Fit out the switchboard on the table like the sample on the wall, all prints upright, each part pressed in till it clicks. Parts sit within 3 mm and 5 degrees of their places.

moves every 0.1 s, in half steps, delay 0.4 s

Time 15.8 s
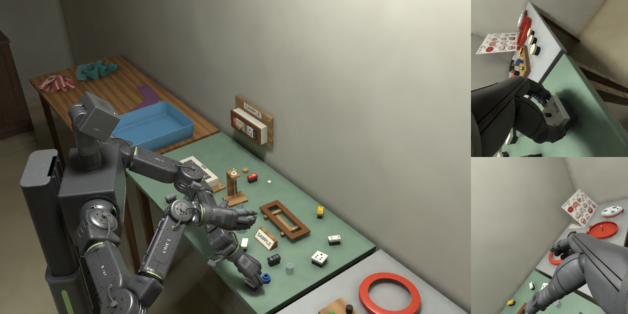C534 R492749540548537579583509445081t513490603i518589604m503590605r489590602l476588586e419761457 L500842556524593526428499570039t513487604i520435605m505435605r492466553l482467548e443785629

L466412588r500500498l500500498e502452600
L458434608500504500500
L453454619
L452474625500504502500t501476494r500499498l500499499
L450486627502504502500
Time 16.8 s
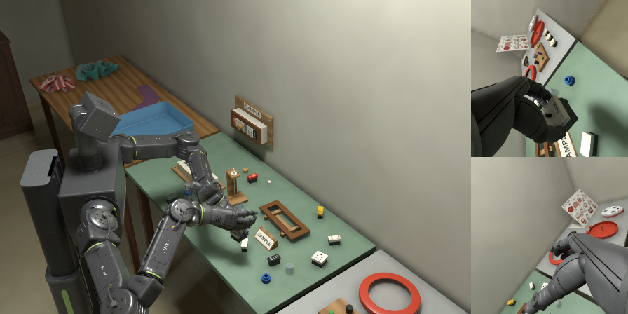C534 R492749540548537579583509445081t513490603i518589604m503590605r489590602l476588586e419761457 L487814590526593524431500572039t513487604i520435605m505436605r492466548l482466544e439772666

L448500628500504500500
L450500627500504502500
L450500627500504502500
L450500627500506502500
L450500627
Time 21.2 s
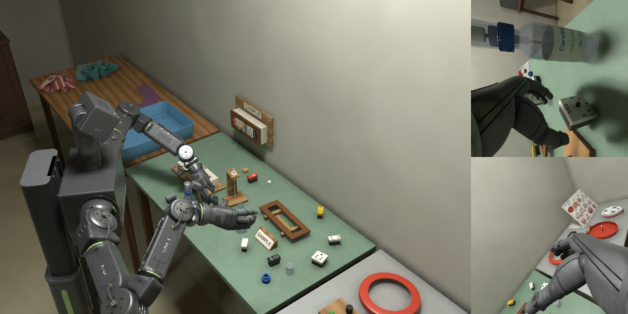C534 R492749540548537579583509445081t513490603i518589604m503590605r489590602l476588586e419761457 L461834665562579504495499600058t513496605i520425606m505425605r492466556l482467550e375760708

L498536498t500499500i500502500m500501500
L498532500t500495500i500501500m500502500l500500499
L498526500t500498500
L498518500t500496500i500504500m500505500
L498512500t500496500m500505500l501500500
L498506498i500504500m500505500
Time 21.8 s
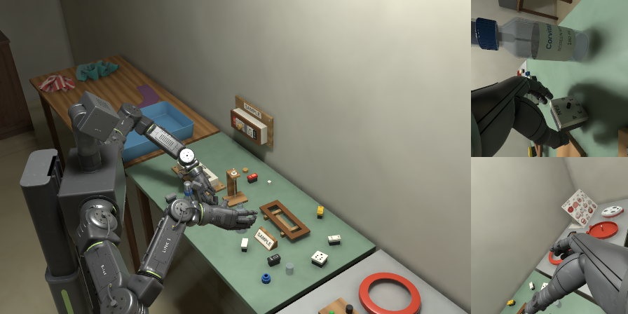C534 R492749540548537579583509445081t513490603i518589604m503590605r489590602l476588586e419761457 L461839665562579504495500600058t513496605i520425606m505425605r492466556l482467550e377763708

Lt500496500i500504500m500505500
Lt500496500i500505500m500505500
Lt500496500i500505500m500505500
Lt500496500i500505500m500505500
Lt499500500i500501500m500501500
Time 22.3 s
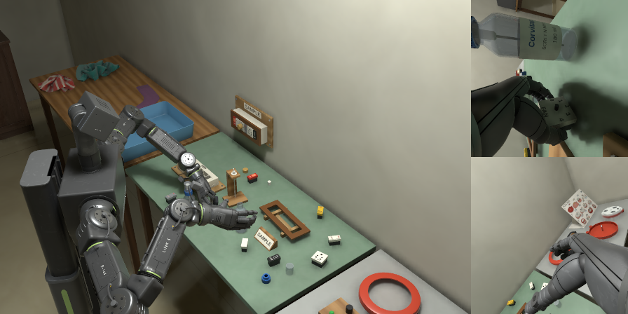C534 R492749540548537579583509445081t513490603i518589604m503590605r489590602l476588586e419761457 L461843665562579504495500600047t513490605i520430606m505431605r492466556l482467550e378765707

Lt500493499i499503499m500503499r500500499
Lt501485498i499506499m500505498r500500497l500500498
Lt501480496i499508498m500508497
Li499508499l500500498
Lt501481496i499510499m500510498r500500498l500500498
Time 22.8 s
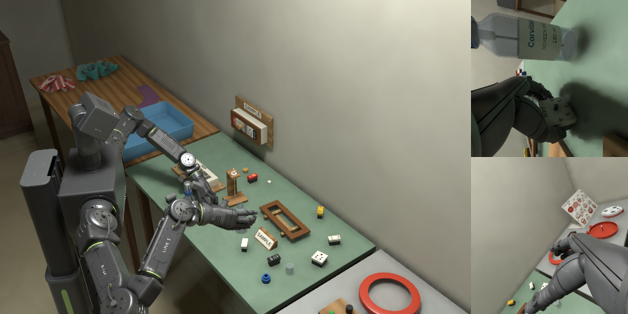C534 R492749540548537579583509445081t513490603i518589604m503590605r489590602l476588586e419761457 L461843665562579504495500600040t513488605i520435605m505436605r492466556l483467550e378765707

Lr500500498e494510499
Lt501482496r500500498l500500498e488520497
Lm499510497r500500498
Le485524495
Lr500500498l500499498e484526496
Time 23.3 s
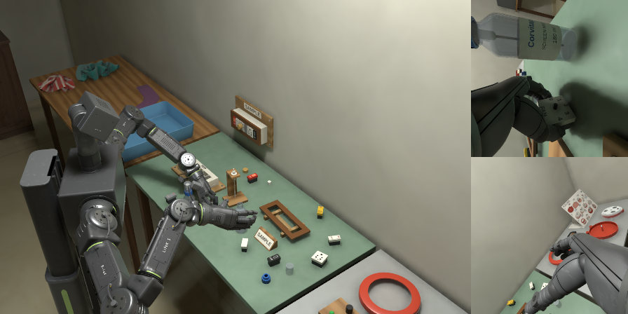C534 R492749540548537579583509445081t513490603i518589604m503590605r489590602l476588586e419761457 L461843665562578504495500600037t513486604i520435605m506437605r492466552l482467547e378765707

Le481530494
Le481528494
Lr500499499l500499499e479536490
Le477542488
Le472552483
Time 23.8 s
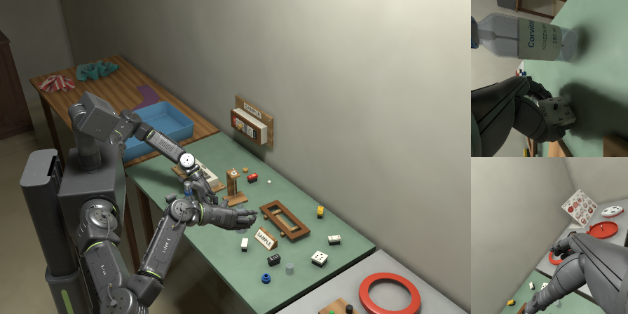C534 R492749540548537579583509445081t513490603i518589604m503590605r489590602l476588586e419761457 L461844665562579504495500600037t513486604i519436606m505437605r492467549l482466544e374770706

Le470560477
Lr499499499e467572469
Le468584459
Le471596445
Le475602432
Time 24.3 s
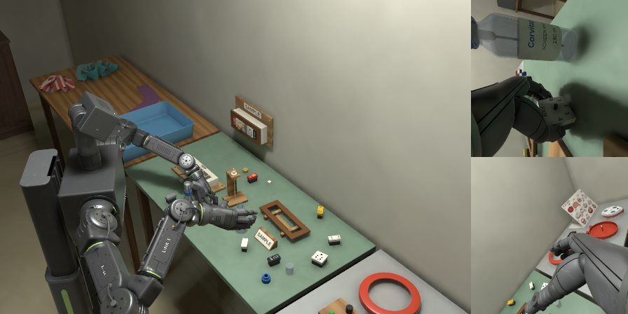C534 R492749540548537579583509445081t513490603i518589604m503590605r489590602l476588586e419761457 L461844665562579503495500600037t513486604i519436606m505437605r492466548l482465543e369780703

Le484604419
Le495602410
L494488503e498568436
L487472507e492522477
L477462516496494502500
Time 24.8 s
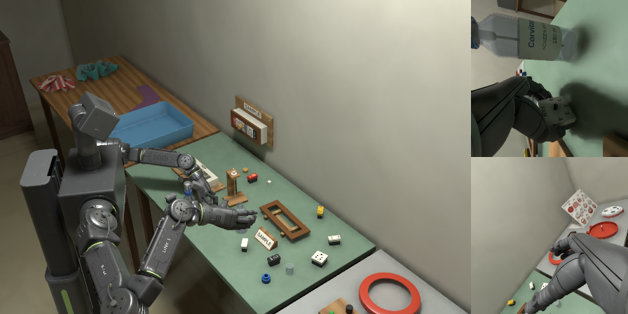C534 R492749540548537579583509445081t513490603i518589604m503590605r489590602l476588586e419761457 L461843665562579503495500600037t513486604i519436606m505437605r491465547l482465543e363797694

L468466525488488503500
L466476525480480506500
L470486523477474508500
L474490521473470509500
L476492518473468509500
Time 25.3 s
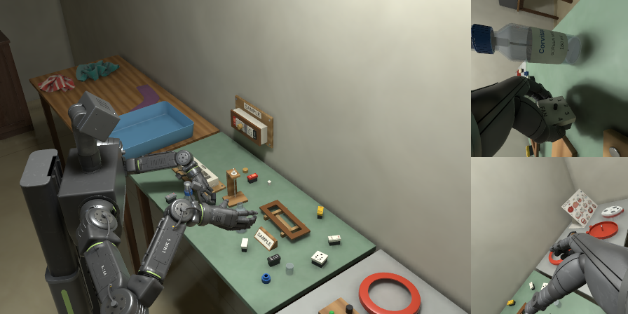C534 R492749540548537579583509445081t513490603i518589604m503590605r489590602l476588586e419761457 L458839667561579504493501600037t513486604i519436606m505437605r491465547l482465543e360809683

L476494518471468511500
L476494518471468511500
L476496520471468509500
L476496518473470509500
L474498519473470509500
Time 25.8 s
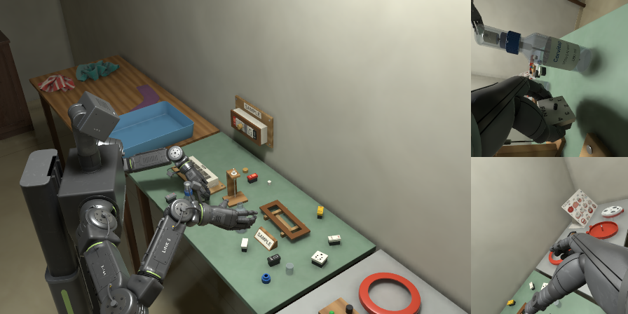C534 R492749540548537579583509445081t513490603i518589604m503590605r489590602l476588586e419761457 L452836672555583500471519594037t513486604i519436606m505437605r491465547l482465543e352808681

L474498519473470511500
L474498521471468511500
L476498520471468511500
L476498520473468509500
L476498520473468509500
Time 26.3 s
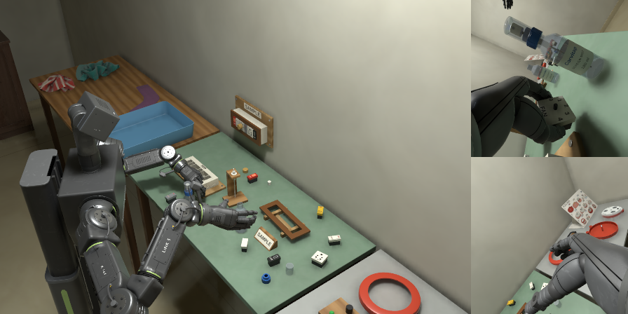C534 R492749540548537579583509445081t513490603i518589604m503590605r489590602l476588586e419761457 L446836677549587494448535578037t513486604i519436606m505437605r491465547l482465543e346810676

L474500521473468509500
L474500519471468511500
L474500519471470511500
L474500519473470511500
L474500521473468509500
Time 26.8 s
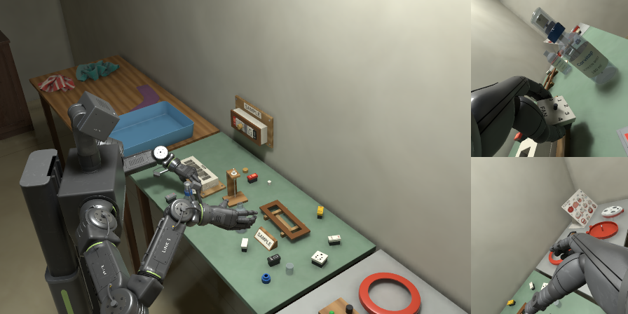C534 R492749540548537579583509445081t513490603i518589604m503590605r489590602l476588586e419761457 L441836681545588486428545552037t513486604i519436606m505437605r491465547l482465543e340810671

L474500521473468509500
L474500521471468509500
L474502521471468511500
L474502521473468511500
L474502519473470511500
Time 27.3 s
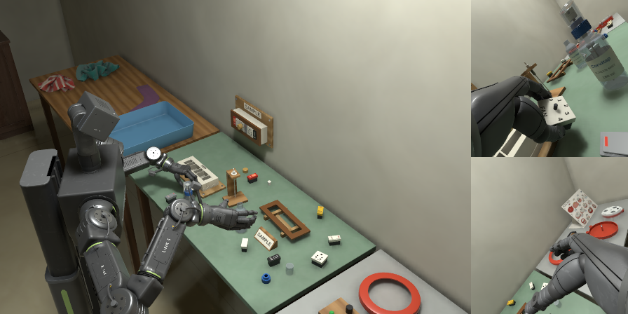C534 R492749540548537579583509445081t513490603i518589604m503590605r489590602l476588586e419761457 L435836685543587477415547522037t513486604i519436606m505437605r491465547l482465543e335810667

L474502519473470509500
L474502519471468509500e486502475
L474502521471468509500
L474502521473468511500
L474502521473468511500
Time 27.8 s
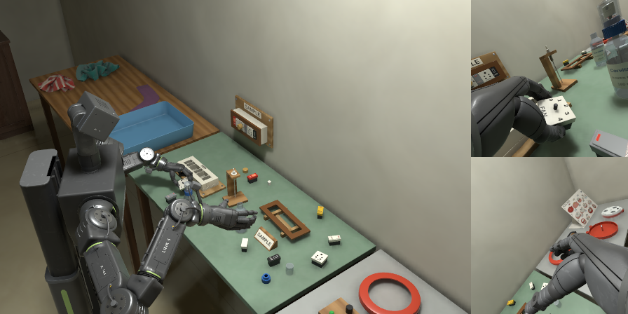C534 R492749540548537579583509445081t513490603i518589604m503590605r489590602l476588586e419761457 L429836690543584467410541487037t513486604i519436606m505437605r491465547l482465543e329809662

L472504519473468511500
L472504519471470509500
L474504519471470509500
L474504521473468509500
L474506521473468511500
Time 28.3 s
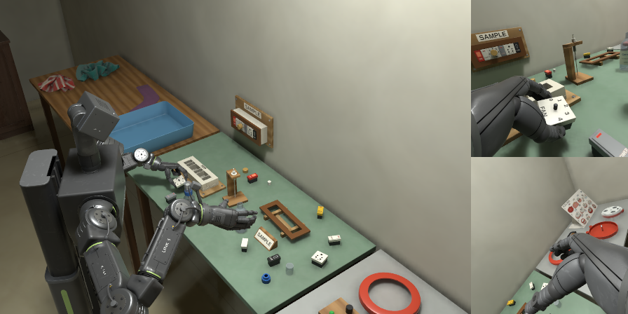C534 R492749540548537579583509445081t513490603i518589604m503590605r489590602l476588586e419761457 L424837694545580460413529460037t513486604i519436606m505437605r491465547l482465543e326808658

L472508521473470511500
L470508521473470509500
L466512523480478506500
L462520528490488505500
L468524523496496502500
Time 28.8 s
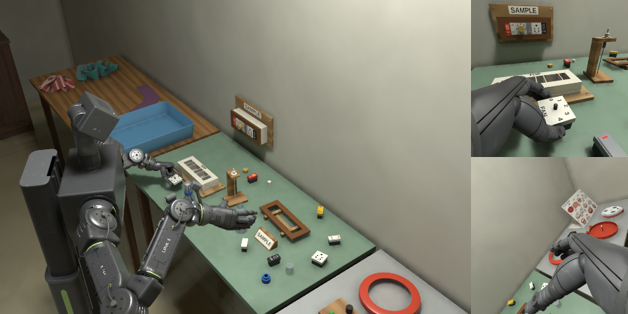C534 R492749540548537579583509445081t513490603i518589604m503590605r489590602l476588586e419761457 L418838699550574454425511435037t513486604i519436606m505437605r491465547l482465543e323806656

L479522516
L491516507t500482496i501509498r500499499
hold
hold
hold
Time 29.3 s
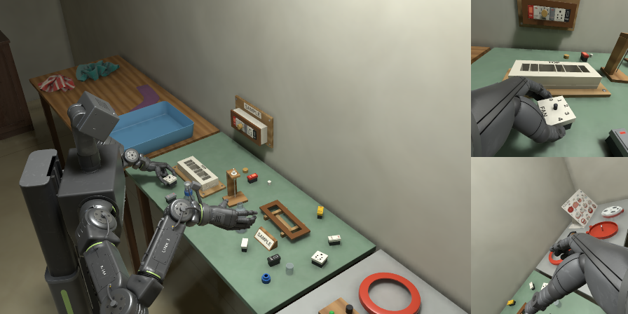C534 R492749540548537579583509445081t513490603i518589604m503590605r489590602l476588586e419761457 L411842704553571453433500426037t513486604i519436606m505437605r491465547l482465543e321805655

hold
L500504500t503481497i499508499
L500508500
L500512500
L498510500
hold
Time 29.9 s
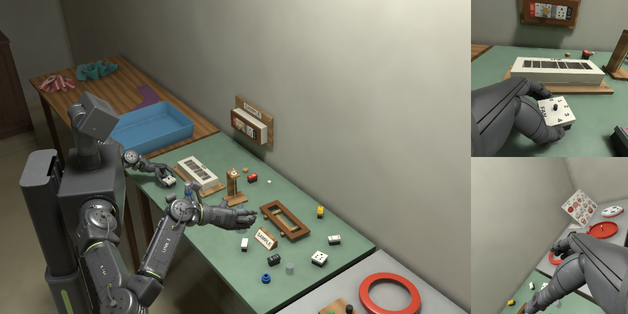C534 R492749540548537579583509445081t513490603i518589604m503590605r489590602l476588586e419761457 L411843704553571453433500426037t511486604i521436605m505437605r491464547l482465543e321805655

hold
L500502498
hold
L498500500
hold
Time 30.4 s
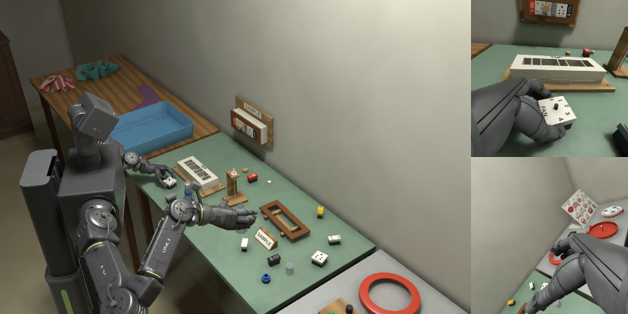C534 R492749540548537579583509445081t513490603i518589604m503590605r489590602l476588586e419761457 L411845704553571453433500426037t513486605i521436605m505437605r491464547l482465543e322806654

hold
L500500500
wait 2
Lt501484497i499508499m499508498
Lt500493499i499503499m500503499
Lt500501500i500499500m500499500
Lt500501500
Lt500501500i500498500m500498500
Lt500502500i500498500m500498500
Lt500504500i500496500m500495500r500500501
Lt500509500i500491500m500491500l500500502
Lt500507500i500493500m500492500r500502505l500502504
Li499496500r500501503l500501503
Li499499500r500501505l501501504
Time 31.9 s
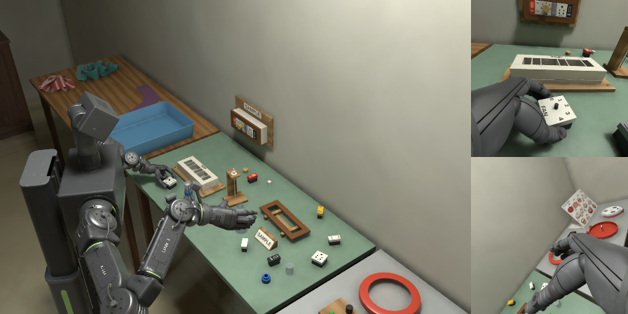C534 R492749540548537579583509445081t513490603i518589604m503590605r489590602l476588586e419761457 L411845704552571453433500426043t513489605i521433605m505434605r491464547l482465543e322806654

Lm500499500r500500504l501501503
Lr500501504
Lr500500502
Lr500500501l500500501
Lr500500501
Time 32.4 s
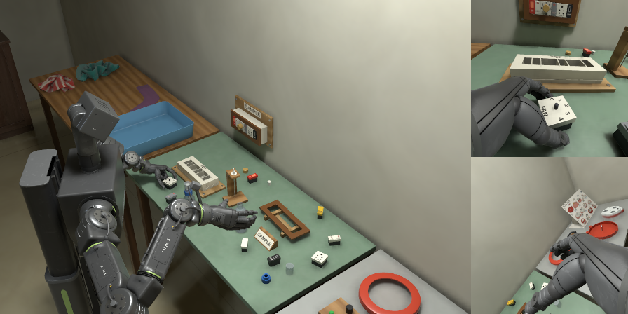C534 R492749540548537579583509445081t513490603i518589604m503590605r489590602l476588586e419761457 L411845704553571453433500426058t513497605i520425605m505426605r492466552l482466548e322806654

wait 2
L494484505
L489466507
L487444509
L489434507
L494450505
hold
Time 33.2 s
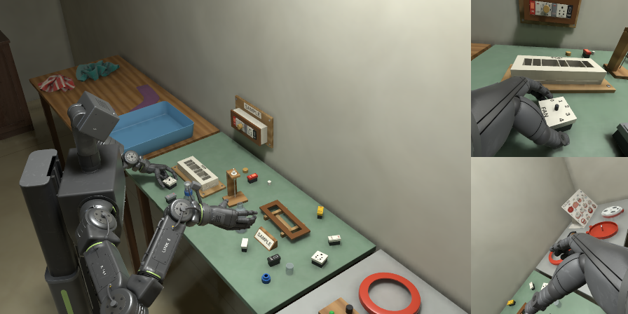C534 R492749540548537579583509445081t513490603i518589604m503590605r489590602l476588586e419761457 L410844705553571453433500426059t513497605i520425605m505425605r492466556l482467550e322806655

L500492500
hold
hold
L500498498510510499500t500499500i500501500m500501500
L502494498518520500500t500495500i500502500m500503500r500500499
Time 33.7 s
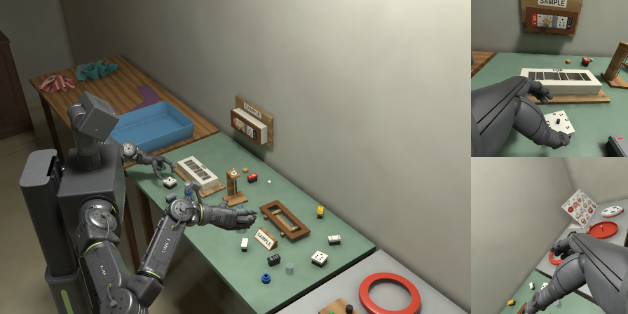C534 R492749540548537579583509445081t513490603i518589604m503590605r489590602l476588586e419761457 L409834706552571453433500426059t513497605i520425605m505425605r492466556l482467550e318802656

L504494498526528500500t500499500i500501500m500501500r500499500
L504494498528532499500r500500501
L504494496530534499500m500499500r500500501
L502494496530534499500
L504494496530536499500
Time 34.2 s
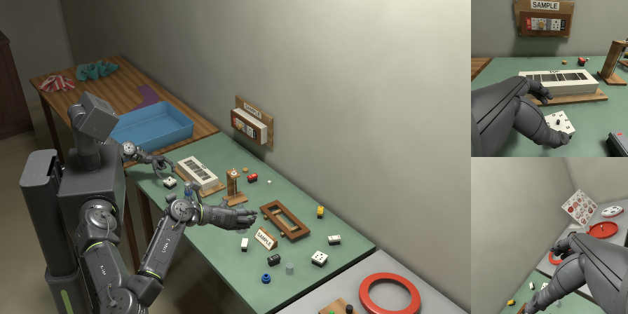C534 R492749540548537579583509445081t513490603i518589604m503590605r489590602l476588586e419761457 L409833706549574454428505431055t513495605i520426605m505427605r492466555l482467550e319802657

L504494496530536501500
L504494496530534501500
L502496496530534501500
L502496496530534499500
L502496496530534499500
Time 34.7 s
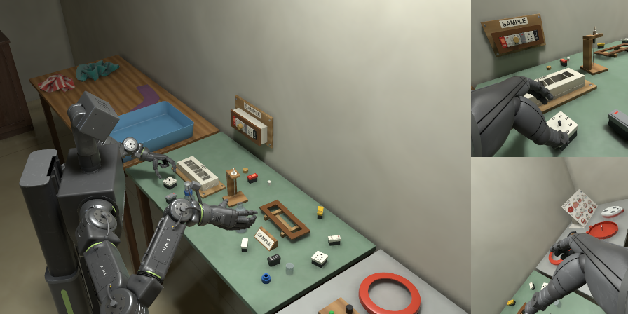C534 R492749540548537579583509445081t513490603i518589604m503590605r489590602l476588586e419761457 L410832705538584461412519456056t513495605i520426605m505426605r492466556l482467550e320801660

L502494496530534499500
L502494496528534501500
L502496496528534501500
L501496494530534499500
L501496494530534499500
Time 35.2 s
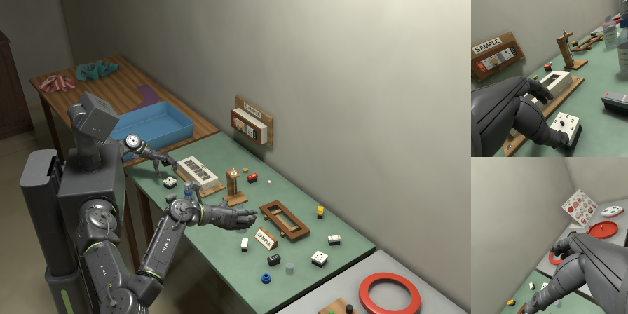C534 R492749540548537579583509445081t513490603i518589604m503590605r489590602l476588586e419761457 L410832705528593475404526489056t513495605i520426605m505426605r492466556l482467550e322800665

L501496494530534499500
L502496496530534501500
L500496496530534501500
L500496496530534501500
L499496494530534499500
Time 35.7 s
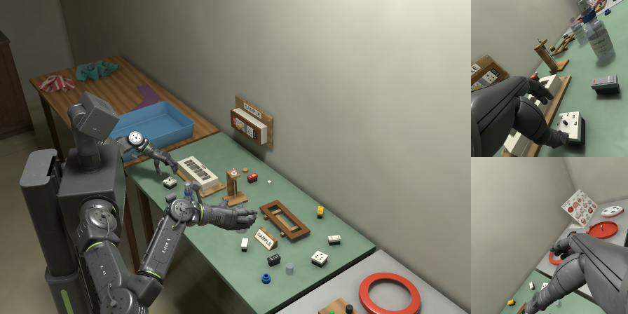C534 R492749540548537579583509445081t513490603i518589604m503590605r489590602l476588586e419761457 L411831704523597490405525521056t513495605i520426605m505426605r492466556l482467550e323799668

L501496494530536499500
L501496494528534499500
L501494494526532500500
L501494494522526500500
L500496496514516501500
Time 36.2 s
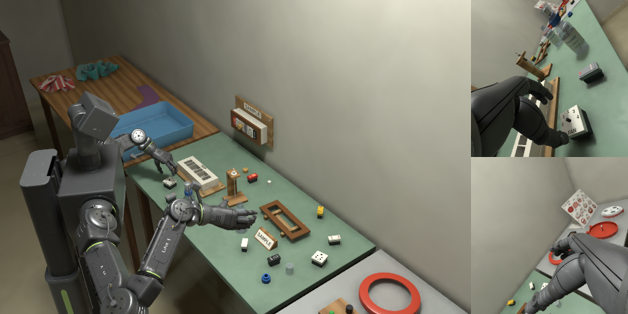C534 R492749540548537579583509445081t513490603i518589604m503590605r489590602l476588586e419761457 L411830704523597506414517548056t513495605i520426605m505426605r492466556l482467550e323797671

hold
L498498500502502500500
hold
hold
L500514498e498498500
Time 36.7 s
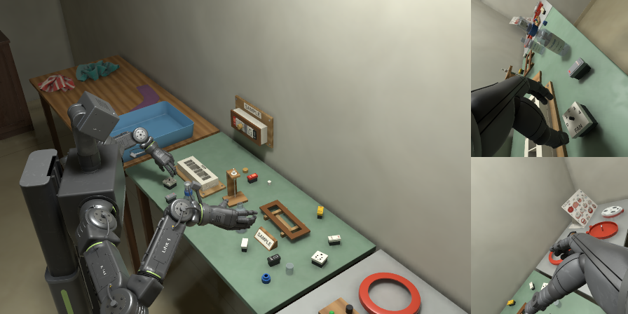C534 R492749540548537579583509445081t513490603i518589604m503590605r489590602l476588586e419761457 L411830703525595518426507567056t513495605i520426605m505426605r492466556l482467550e324795673

L500528498
L498542498
L498548498t500498500i500501500m500502500
L498542498t500495500i500503500m500503500r500500499
L498532500t500499500i500502500m500502500
L498522500t500496500i500505500m500505500
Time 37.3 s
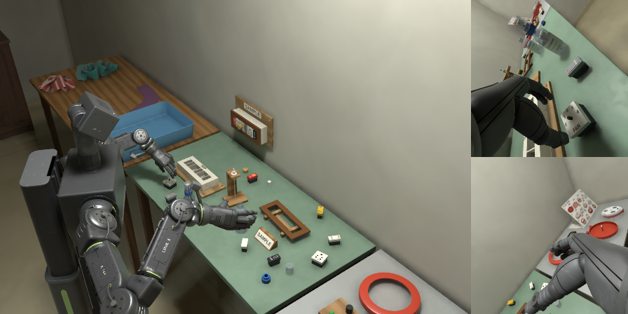C534 R492749540548537579583509445081t513490603i518589604m503590605r489590602l476588586e419761457 L412832703525595518426507567056t513495605i520426605m505426605r492466556l482467550e323795673

L498516500t500496500i500505500m500505500
L500510500i500505500m500505500
L500506498t499496500i500505500m500505500
Lt499496500i500505500m500505500
Lt500501500i500502500m499500500
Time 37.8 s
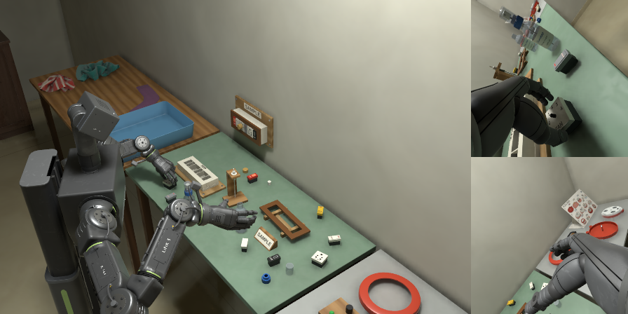C534 R492749540548537579583509445081t513490603i518589604m503590605r489590602l476588586e419761457 L411840703525595518426507567051t513493605i520429605m505429605r492466555l482467550e324798671

Lt501492499i500503499m500503499l500500499
Lt502482497i499507499m500507498r500500498l500500498
Lt502476495i499510498m500511497l501500498
L498496500r500500497l501499498
L498478500t502477495i499513498m500512497l501499498
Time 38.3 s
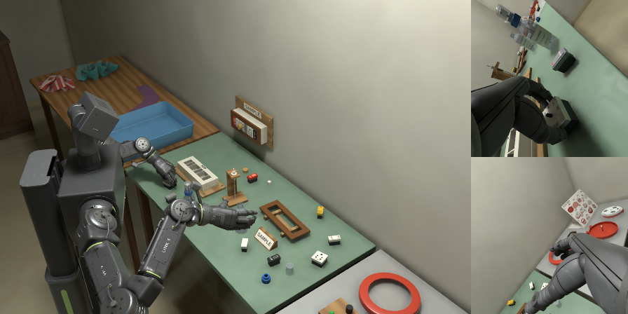C534 R492749540548537579583509445081t513490603i518589604m503590605r489590602l476588586e419761457 L411842703525595518426507567041t513489605i520435605m505435605r492466555l482467550e325798671

L500454500500498500500r500500498
L504434500500490500500r500500498l500500498
L508422501500480498500
L514422503498472496500i499512498r500500498l500500498
L520426502498466496500
L529432505498464496500t502476495r500500498l500500498
L537436507498462496500
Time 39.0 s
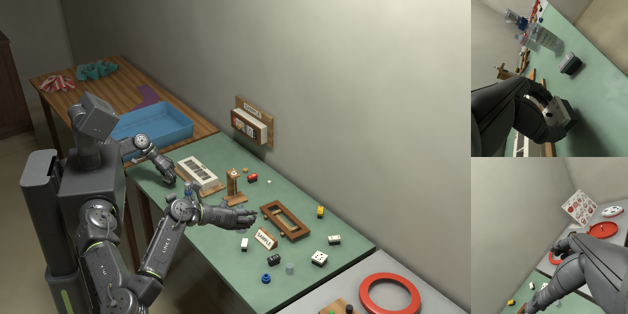C534 R492749541548537579583509445081t513490603i518589604m503590605r489590602l476588586e419761457 L412835703525595518424507565039t513488604i520436605m506435605r492466551l482466546e324796672

L545442508498462496500
L551448509498462496500
L557456511498462496500r500499499l500499499
L561464512500460496500
L566468514500460498500
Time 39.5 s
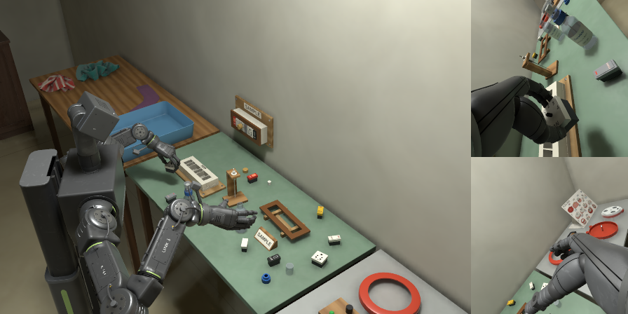C534 R492749540548537579583509445081t513490603i518589604m503590605r489590602l476588586e419761457 L417819704521595523411510544039t513488604i520436605m506435605r492466549l482466544e324795674

L566470514500460498500
L564470518500460500500r499499499
L561470524500458500500e564472556
L546468536500458500500e553456553
L528468544500458500500e541442548
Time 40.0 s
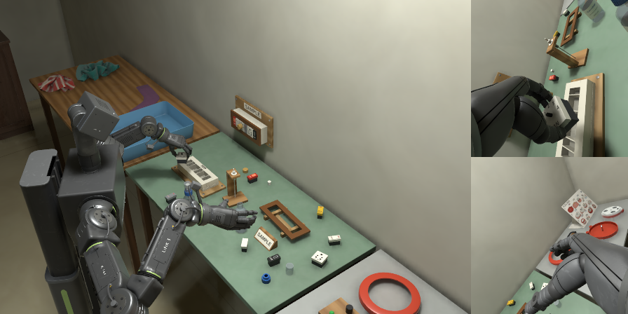C534 R492749540548537579583509445081t513490603i518589604m503590605r489590602l476588586e419761457 L431809707514595528401512512039t513488604i520436605m506435605r492465547l482465543e336793686

L505486548500458502500e517450533
L486512544500458502500e502464518
L481540534500456504500e501484508
L486558521500458504500e507490507
L493568513500460504500
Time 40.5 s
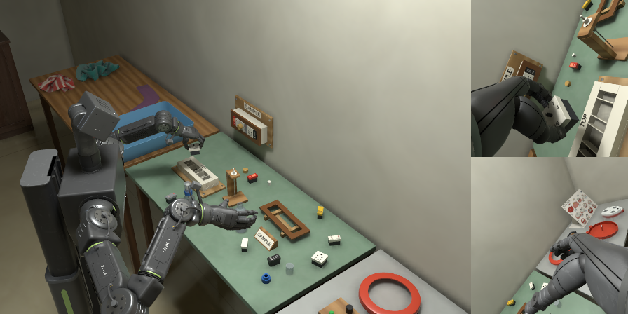C534 R492749541548537579583509445081t513490603i518589604m503590605r489590602l476588586e419761457 L442803715504595530403511479039t513488604i520436605m506435605r491465547l482465542e346784697

L495574507500466504500e517486512
L496570502500478502500e513478513
L496562500e507482509
L496542498
L498526498
